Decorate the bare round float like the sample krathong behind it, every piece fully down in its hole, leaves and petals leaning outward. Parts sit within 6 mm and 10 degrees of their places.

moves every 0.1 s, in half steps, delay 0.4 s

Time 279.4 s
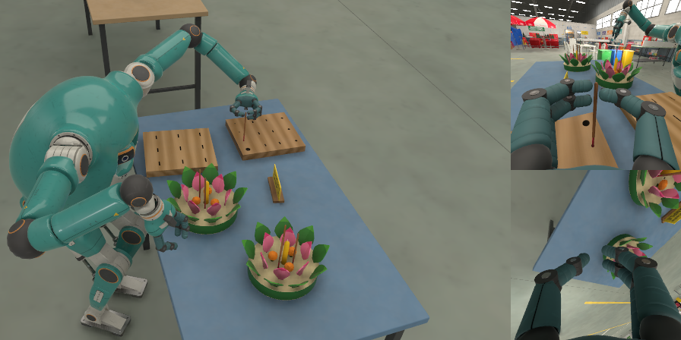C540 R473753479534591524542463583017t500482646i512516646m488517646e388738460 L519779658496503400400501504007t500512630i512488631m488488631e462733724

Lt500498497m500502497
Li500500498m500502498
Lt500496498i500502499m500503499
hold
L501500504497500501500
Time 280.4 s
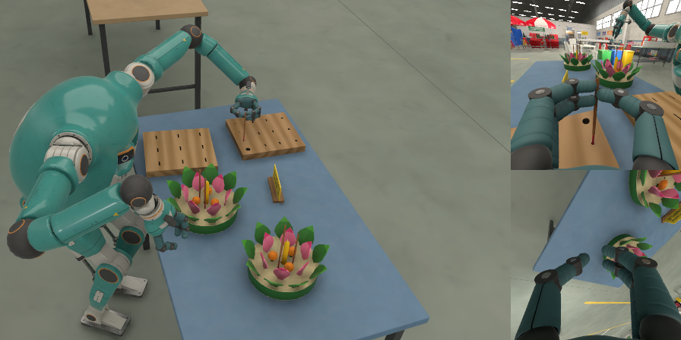C540 R473753479534591524542463583017t500482646i512516646m488517646e388738460 L519780659496502400400501504000t500509629i512493631m488493631e462734724

hold
L500482500
L499466497
L497454491500502500500
L493450477500504500500
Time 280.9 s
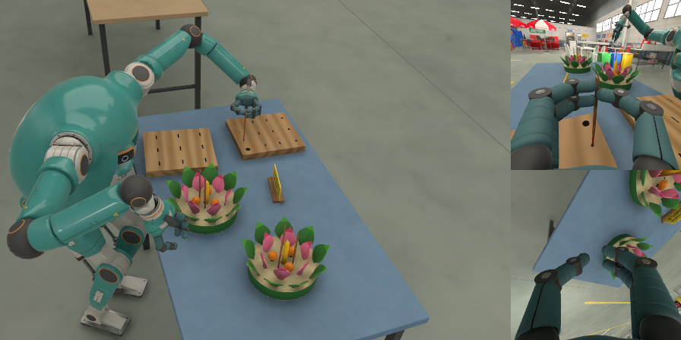C540 R473753479534591524542463583017t500482646i512516646m488517646e388738460 L519778659496500400400500504000t500509630i512493631m488493631e462733724

L482450444500506500500
L474454412500508500500
L469456393500508500500
L468460391500506500500
L467462388500506500500e519490485
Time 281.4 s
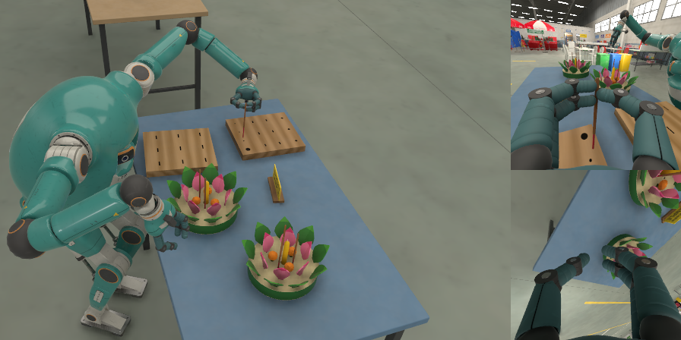C540 R473753479534591524542463583017t500482646i512516646m488517646e388738460 L518769657494500400400500506000t500509630i512493631m488493631e459730725

L467464386499506502500e530492480
L468466385500506500500e536504478
L467470386500506500500e545508471
L465474386500506500500e552504462
L465476381500506500500
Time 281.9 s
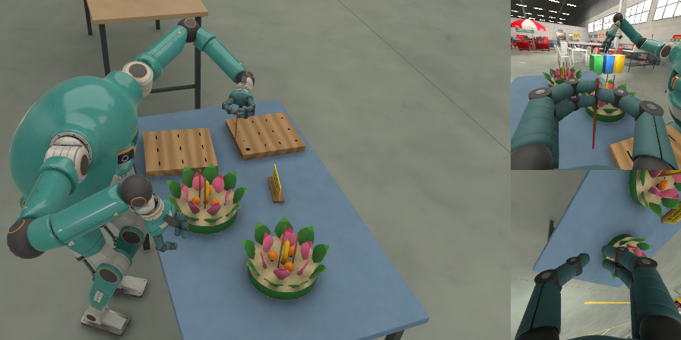C540 R472753479534591524542463583017t500482646i512516646m488517646e388737460 L510756626487500401401500513000t500509630i512493631m488493631e460727724

L467486382500506500500
L468496385500506500500
L471516396498506499500
L474538412498506499500
L484566440500506500500
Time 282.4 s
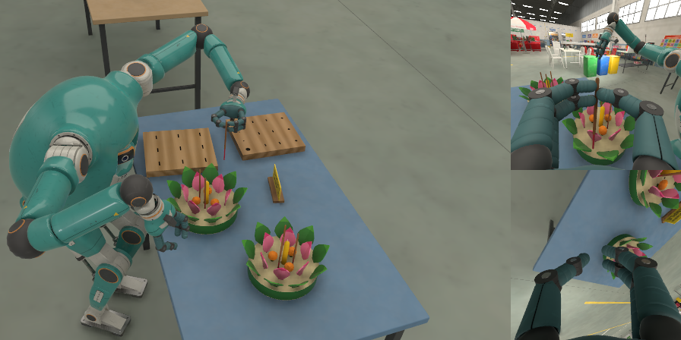C540 R473753479534591524542463583017t500482646i512516646m488517646e388737460 L502749597482499402402500518000t500509630i512493631m488493631e473728714

L493580468
L499570489
L499548497
L500524500500500500500
hold
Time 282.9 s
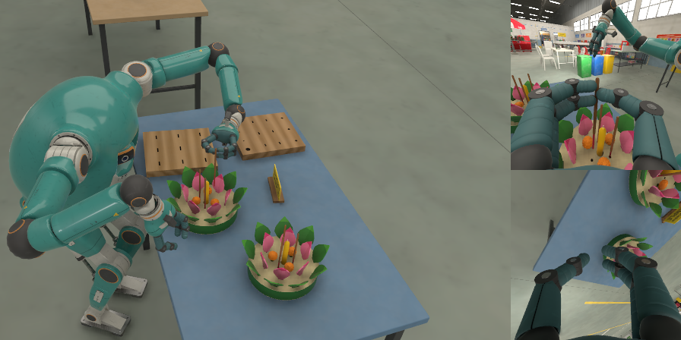C540 R473753479534591524542463583017t500482646i512516646m488517646e388737460 L494757571475499403403501525000t500509630i512493631m488493631e489737697

hold
L499500502
hold
hold
hold
hold
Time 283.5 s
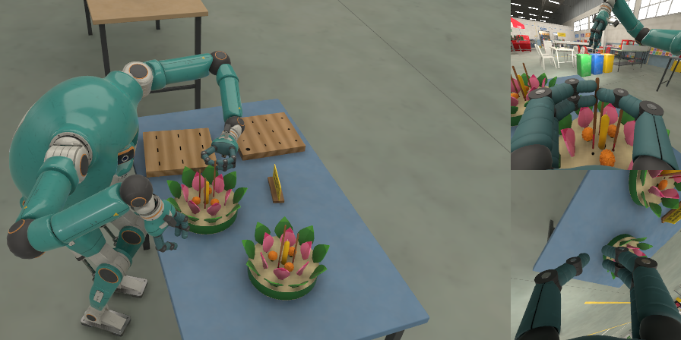C540 R473753479534591524542463583017t500482646i512516646m488517646e388737460 L494768570475499403403501525000t500509630i512493631m488493631e491745695

L502508501
L502514501
L500518500
L500518500
L502518501
L502516501
L500510500
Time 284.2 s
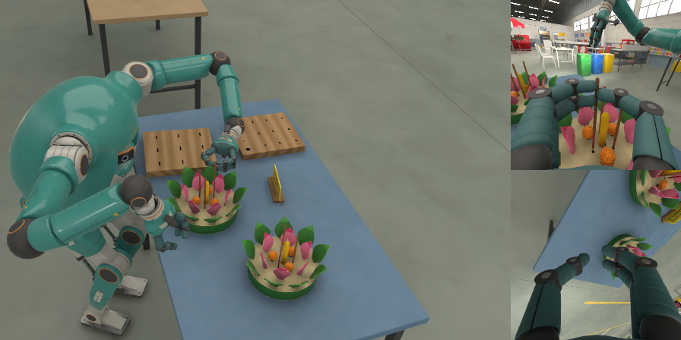C540 R473753479534591524542463583017t500482646i512516646m488517646e388738460 L494769570475499403403501525000t500509630i512493631m488493631e491746695

L498504499
hold
hold
L500500500
hold
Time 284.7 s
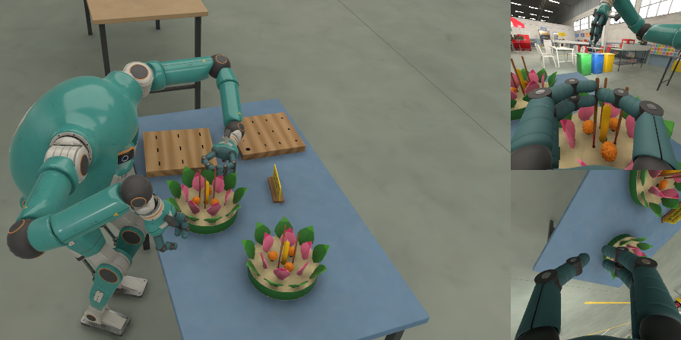C540 R473753479534591524542463583017t500482646i512516646m488517646e388738460 L494774570475499403403501525000t500510630i512493631m488493631e491748694

L500502500
L500506500
L500512500
L500518500
L500522500t500498498m500502499
L500516500t500499500i500501500m500501500
Lt500501500i500499500m500499500
L500502500t500502500i500497500m500498500
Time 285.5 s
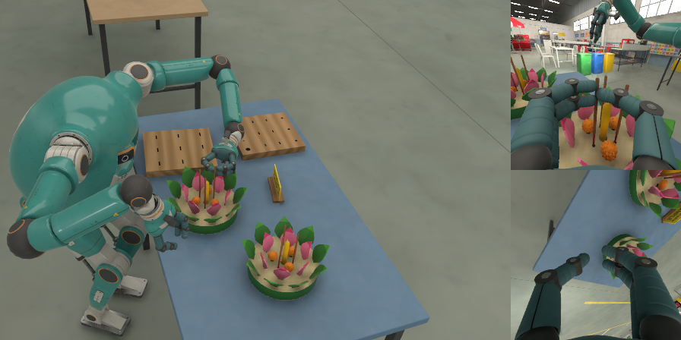C540 R473753479534591524542463583017t500482646i512516646m488517646e388737460 L494775570475499403403501525000t500510630i512493631m488493631e491749694

Lt500504500i500496500m500496500
Lt500507500i500492500m500491500
hold
hold
L502494507
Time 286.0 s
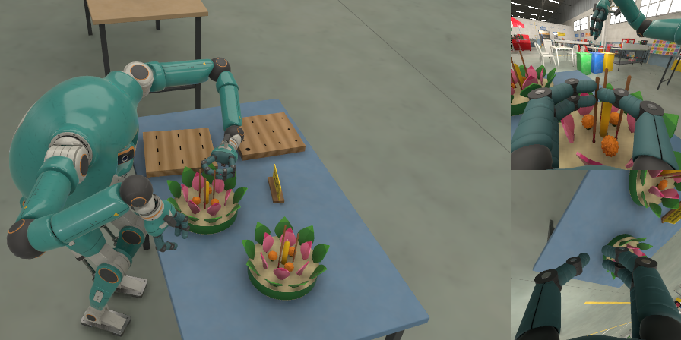C540 R473753479534591524542463583017t500482646i512516646m488517646e388737460 L494778570475499403403501525001t500510630i512492631m488493631e491751694

L506484519t500499500m500501500
L511470537t500508501i500492500m500493500
L516458556t500512501i500488500m500488500
L520448576i500489500
L523440592
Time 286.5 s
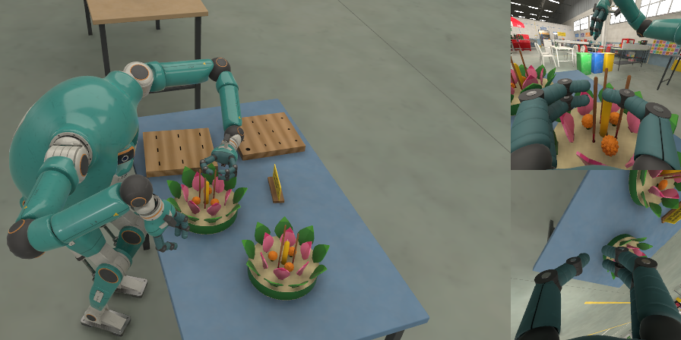C540 R473753479534591524542463583017t500482646i512516646m488517646e388738460 L494778570475499403403501525015t500517630i512485631m488484631e491751694

L525442592t500503500
L522446587
L518458569t500500499
L514476547
L509490524
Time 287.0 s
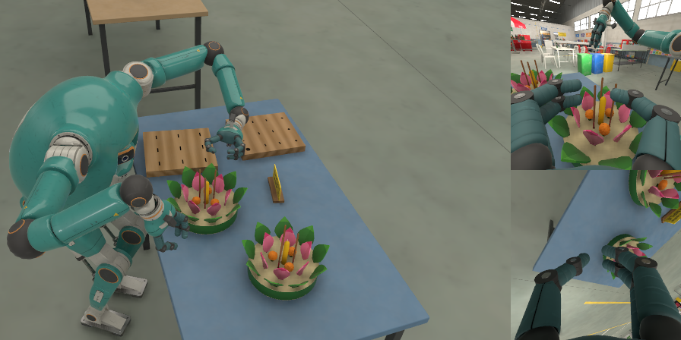C540 R473753479534591524542463583017t500482646i512516646m488517646e388738460 L498768585475499403403501525036t500528631i512474631m488474631e483739707

hold
hold
L500500500
hold
hold
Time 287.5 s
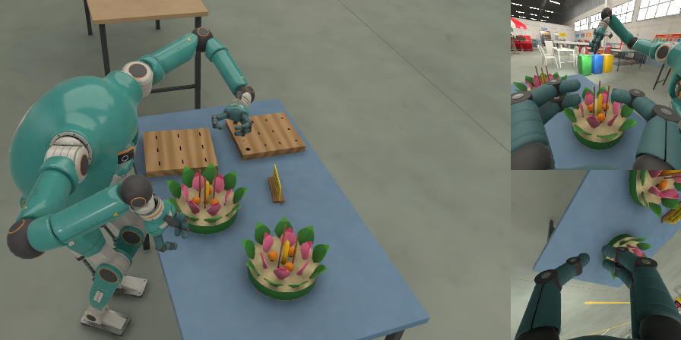C540 R473753479534591524542463583017t500482646i512516646m488517646e388738460 L503757604475499403403500525040t500529629i512472631m488472631e474732715

hold
hold
hold
hold
hold
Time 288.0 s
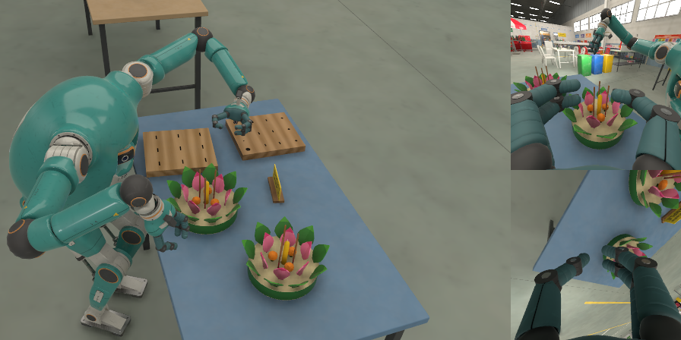C540 R473753479534591524542463583017t500482646i512516646m488517646e388737460 L503757604475499403403501525040t500529629i512472631m488472631e473732715

hold
hold
hold
hold
hold
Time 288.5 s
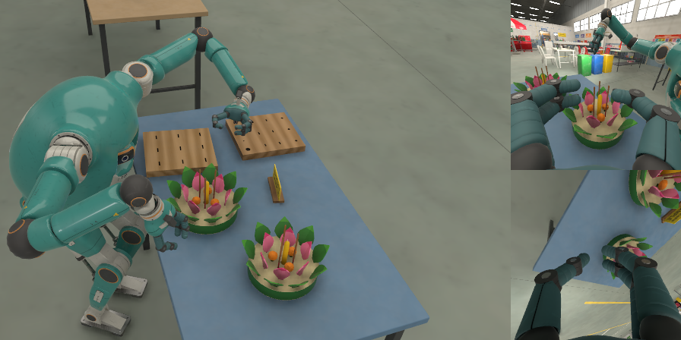C540 R473753479534591524542463583017t500482646i512516646m488517646e388737460 L503757604475499403403501525040t500529629i512472631m488472631e473732715

done
